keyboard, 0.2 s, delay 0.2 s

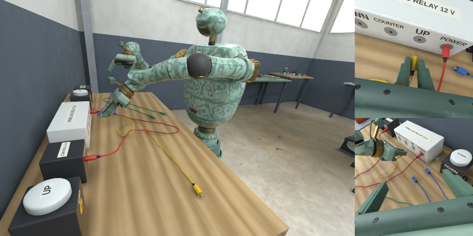R -304 156 921, -14 57 -81, -99 -1 16, 110. L -294 302 670, -61 73 -30, -44 0 90, 14. Base. Camera 369, 4 40 92, 100 -10 0

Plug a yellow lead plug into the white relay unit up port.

L> x14
